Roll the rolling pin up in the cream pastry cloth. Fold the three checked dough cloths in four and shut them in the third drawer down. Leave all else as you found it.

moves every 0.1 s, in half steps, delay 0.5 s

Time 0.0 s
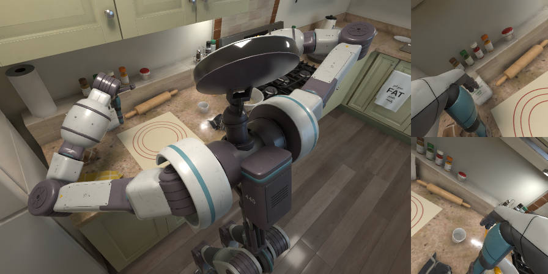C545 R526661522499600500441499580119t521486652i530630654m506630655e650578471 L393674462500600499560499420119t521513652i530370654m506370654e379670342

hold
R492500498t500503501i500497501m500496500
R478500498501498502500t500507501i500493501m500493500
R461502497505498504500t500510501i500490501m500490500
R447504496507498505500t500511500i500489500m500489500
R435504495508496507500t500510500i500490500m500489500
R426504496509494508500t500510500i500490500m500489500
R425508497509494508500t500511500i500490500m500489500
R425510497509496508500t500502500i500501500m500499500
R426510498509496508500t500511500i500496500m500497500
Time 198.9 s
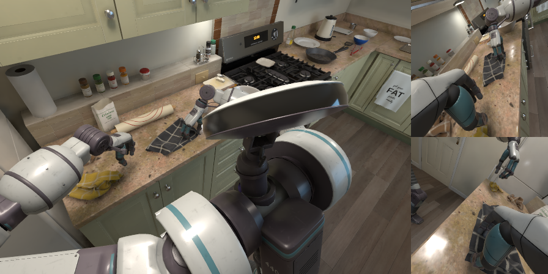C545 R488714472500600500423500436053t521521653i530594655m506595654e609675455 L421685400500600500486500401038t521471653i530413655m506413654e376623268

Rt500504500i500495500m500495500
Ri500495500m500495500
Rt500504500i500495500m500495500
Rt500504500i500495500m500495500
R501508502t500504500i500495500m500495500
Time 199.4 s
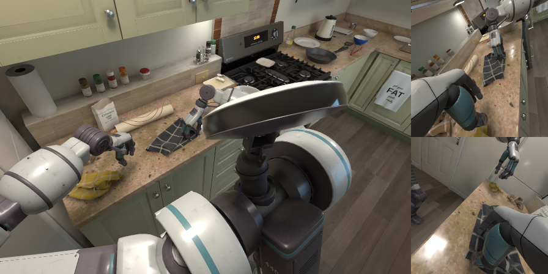C545 R488714472500600500423500436045t521525653i530591655m506590654e609675455 L420685400500600500486500401038t521471653i530413655m506413654e376623268

Rt500504500i500495500m500495500
R501510502t500505500i500494500m500495500
Rt500505500i500494500m500495500
Rt500505500i500494500m500495500
Rt500505500i500494500m500495500
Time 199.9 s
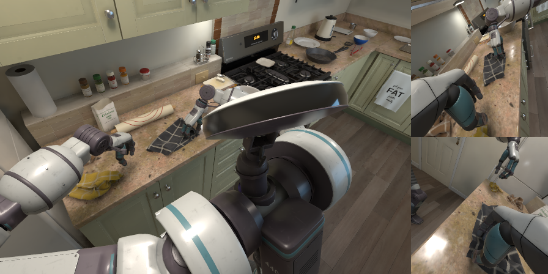C545 R488714472500600500423500436033t521530653i530585655m506582654e609675455 L421685400500600500486500401038t521471653i530413655m506413654e376623268

Rt500505500i500494500m500495500
Rt500505500i500494500m500495500
Rt500505500i500494500m500495500
Rt500505500i500494500m500495500
Rt500506500i500494500m500495500
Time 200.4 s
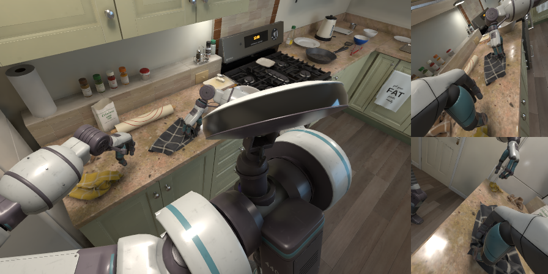C545 R488714472500600500423500436020t521536653i530577655m506574654e609675455 L421685400500600500486500401038t521471653i530413655m506413654e376623268

R501508502t500506500i500494500m500495500
Rt500506500i500494500m500495500
R501510502t500507500i500493499m500495500
Rt500508499
Rt501517495i500488496m500494497
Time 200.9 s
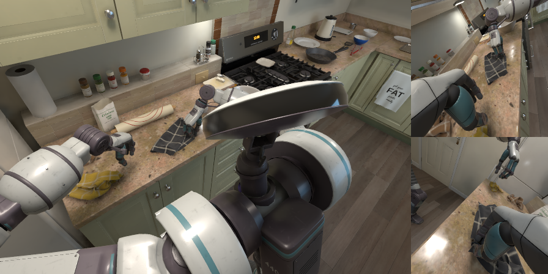C545 R488714473500600500423500436005t521542654i530568655m506567655e609675455 L421685400500600500486500401038t521471653i530413655m506413654e376623268

Rt503530488i499479491m501489494
R500510500t505541482i498472487m501485492
Rt505540482
hold
Rm503492495
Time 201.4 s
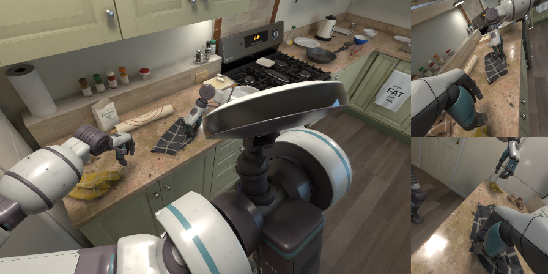C545 R488714473500600501423501436000t521545655i530565656m506563656e609675455 L421684400500600500486500401038t521471653i530413655m506413654e376623268

hold
hold
hold
hold
hold
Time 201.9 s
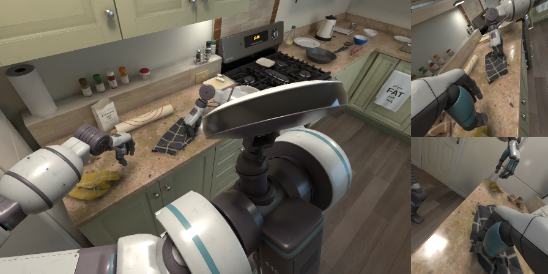C545 R488714473500600501423501436000t521546654i530564655m505556652e609675455 L420685400500600500486500401038t521471653i530413655m506413654e376623268

R503510501
hold
hold
R500510500m500491495
hold
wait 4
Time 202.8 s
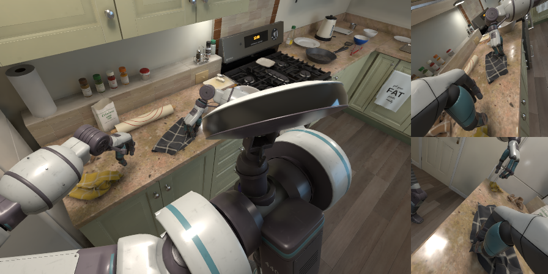C545 R488714473500600501423501436000t522546654i531564655m507558653e609675455 L420685400500600500486500401038t521471653i530413655m506413654e376623268

hold
hold
hold
R501508502
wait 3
R500500500
R497496499
R495488498
R494478497
R494468497
R494466497
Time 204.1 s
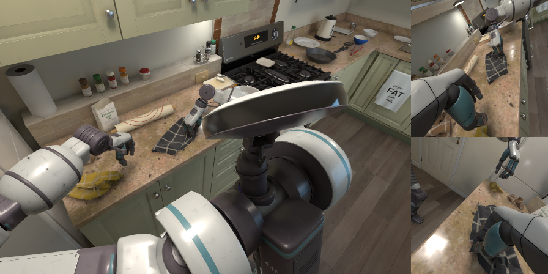C545 R488714473501600501423501436000t522546654i530564655m506557653e609675455 L421685400500600500486500401038t521471653i530413655m506413654e376623268

R491464496
R491466496
R491466496
R492466498
R492468498
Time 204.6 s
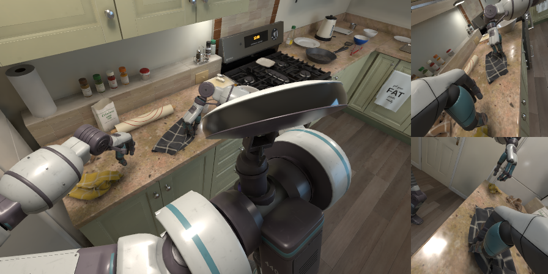C545 R487708472500600501423501436000t522547654i530564655m506557653e608673456 L420684400500600500486500401038t521471653i530413655m506413654e376623268

R494472497
R494478497
R496484498
R497492499
hold
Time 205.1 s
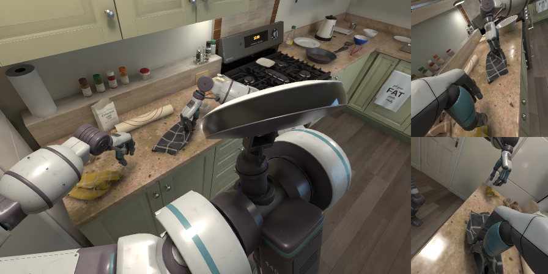C545 R484699471500600501423501436000t522547654i530564655m506557653e605671458 L420685400500600500486500401038t521471653i530413655m506413654e376623268

hold
hold
hold
hold
hold
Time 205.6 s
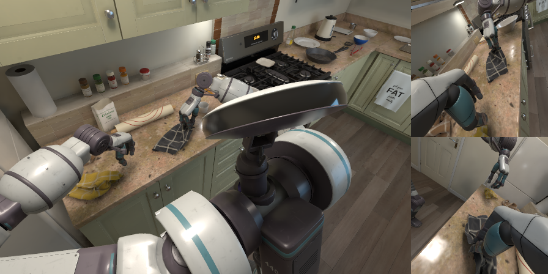C545 R483695471500600501423501436000t522547654i530564655m506557653e604670458 L420685400500600500486500401038t521471653i530413655m506413654e376623268

hold
hold
hold
hold
hold
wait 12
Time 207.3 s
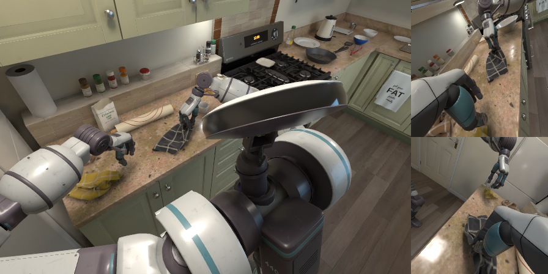C545 R483695471500600501423501436000t522547654i530564655m506557653e604670458 L420685400500600500486500401038t521471653i530413655m506413654e376623268

hold
hold
hold
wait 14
R497492499
R494482497
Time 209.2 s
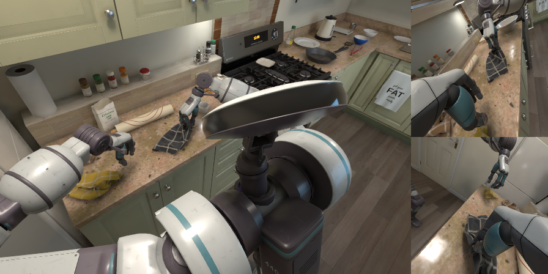C545 R483695471500600501423501436000t522547654i530564655m506557653e604670458 L420685400500600500486500401038t521471653i530413655m506413654e376623268

R490472494498502501500
R487464493498504501500
R487456493499504503500e490482510
R484452493e488478511
R483452491498504501500
R482450492498504501500
R483452491498504501500
R483450491499504503500
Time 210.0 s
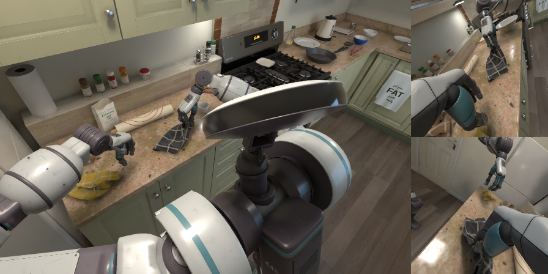C545 R481689470500600500422500437000t522547654i530564655m506557653e601667460 L420685400500600500486500401038t521471653i530413655m506413654e376623268

R483450491499504503500
R483452494498504501500
R484456493498504501500
R484460493
R490468494498502501500
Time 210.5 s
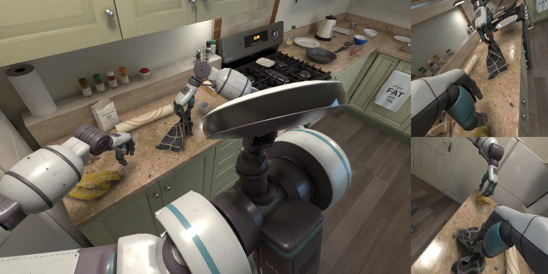C545 R477677468499600499420498440000t521547654i530564655m506557653e597664462 L420685400500600500486500401038t521471653i530413655m506413654e376623268

R494478497
R497488499
hold
hold
hold
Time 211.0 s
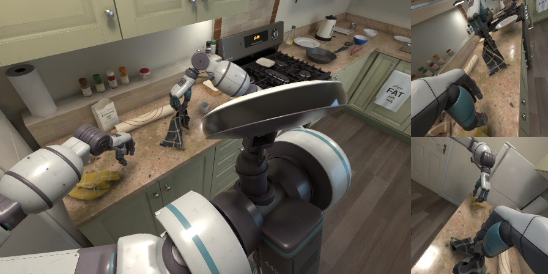C545 R473664465497600498418497442000t521547654i530564655m506557653e592659464 L420685400500600500486500401038t521471653i530413655m506413654e376623268

R496492498501502502500
R492482498
R488472495499504503500
R485464494
R484458493499504503500
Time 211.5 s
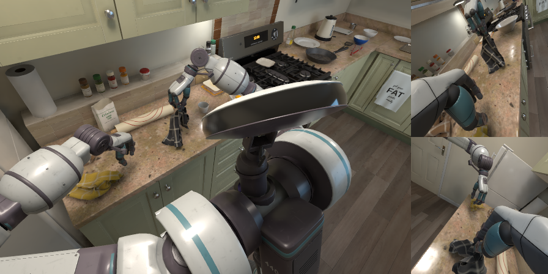C545 R472662465497600497418496443000t521547654i530564655m506557653e591659464 L421685400500600500486500401038t521471653i530413655m506413654e376623268

R482452492499506503500e483476507
R482452492498506504500e483474507
R483450494498506504500
R485450494498506504500
R484450493498506504500
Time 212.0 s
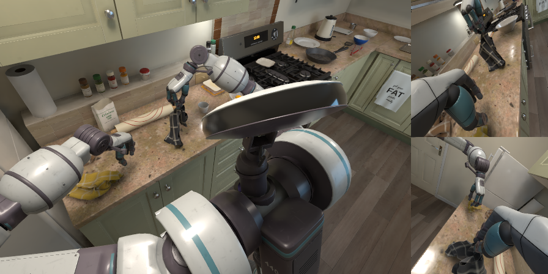C545 R469656464496600497417495445000t521547654i530564655m506557653e587656465 L421685400500600500486500401038t521471653i530413655m506413654e376623268

R484448493498506504500
R485450494
R488448495498504504500
R488450495498506505500
R488450495498506505500
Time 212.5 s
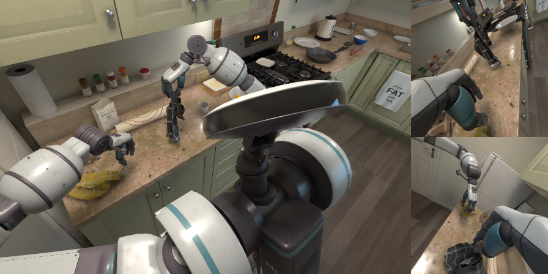C545 R465643462492600496414491450000t521547654i530564655m506557653e583650467 L421685400500600500486500401038t521471653i530413655m506413654e376623268

R490448494498504505500
R490448494498504504500
R489448497498504504500
R491452496498504504500e489472504
R494458497499504503500
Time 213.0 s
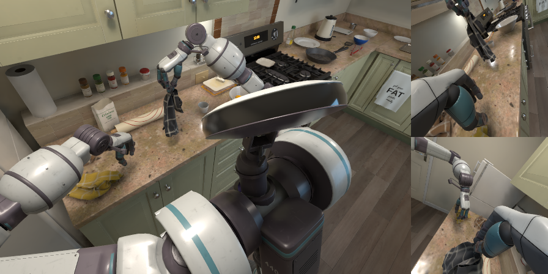C545 R461630461489599494412488454000t521547654i530564655m506557653e578645468 L420685400500600500486500401038t521471653i530413655m506413654e376623268

R495466498499504503500
R497476499
R498488501499502503500
hold
hold
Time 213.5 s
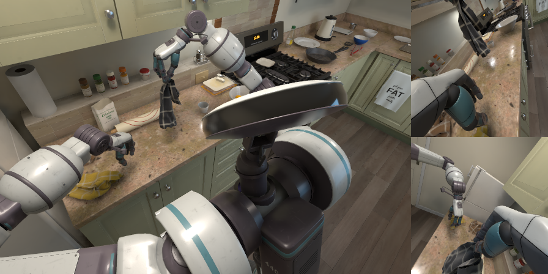C545 R459616459485599493411484457000t521547654i530564655m506557653e574638469 L420685400500600500486500401038t521471653i530413655m506413654e376623268

hold
hold
hold
hold
hold
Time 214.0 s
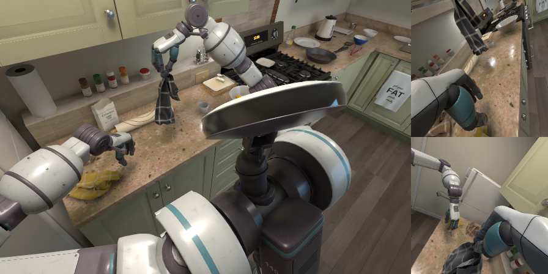C545 R458612459484598492411482459000t521547654i530564655m506556653e573637469 L420685400500600500486500401038t521471653i530413655m506413654e376623268

hold
hold
hold
hold
hold
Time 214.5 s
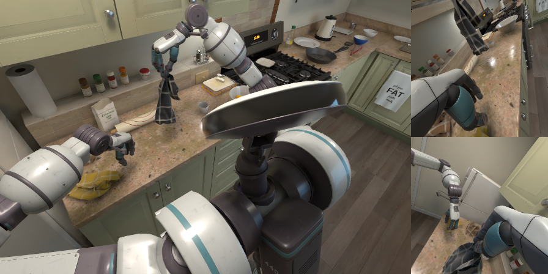C545 R458612459484598492411482459000t521547654i530564655m506556653e573637469 L420685400500600500486500401038t521471653i530413655m506413654e376623268

hold
hold
hold
hold
hold
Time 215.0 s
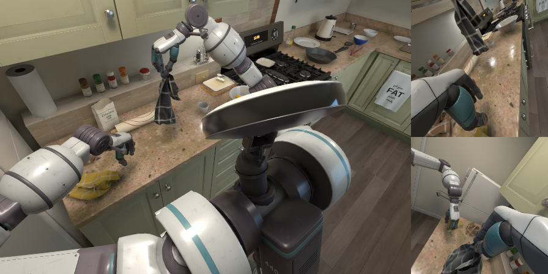C545 R458612459484598492411482459000t521547654i530564655m506556653e573637469 L420685400500600500486500401038t521471653i530413655m506413654e376623268

hold
Rm501493496
hold
hold
hold
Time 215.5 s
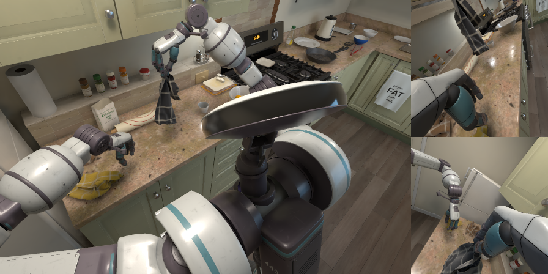C545 R458612459484598492411482459000t521547654i530564655m506556652e573637469 L420685400500600500486500401038t521471653i530413655m506413654e376623268

Rm502494496
hold
hold
hold
hold
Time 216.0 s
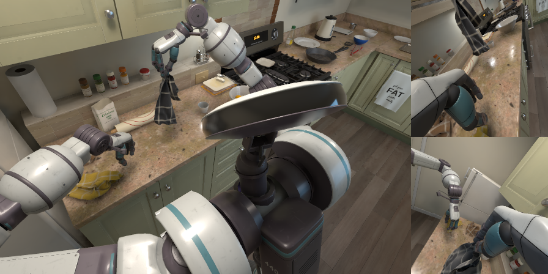C545 R458612459484598492411482459000t521547654i530564655m505555652e573637469 L420685400500600500486500401038t521471653i530413655m506413654e376623268

hold
hold
hold
hold
hold
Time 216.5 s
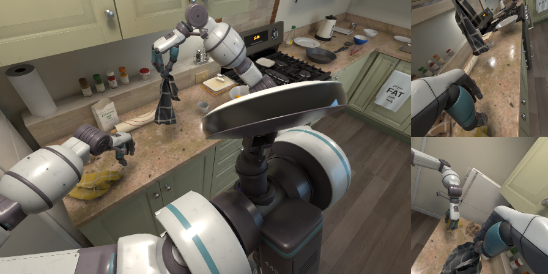C545 R458612459484598492411482459000t521547654i530564655m507557653e573637469 L420685400500600500486500401038t521471653i530413655m506413654e376623268

hold
hold
hold
hold
hold
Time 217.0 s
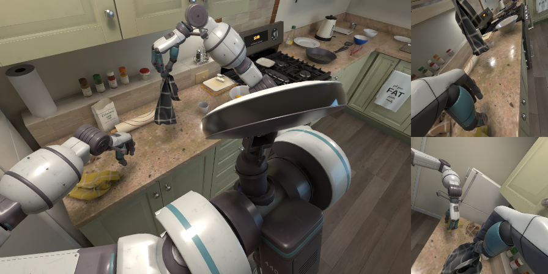C545 R458612459484598492411482459000t521547654i530564655m507557653e573637469 L420685400500600500486500401038t521471653i530413655m506413654e376623268

Rm500509501
hold
Rm500509501
Rm500509500
Rm500509500
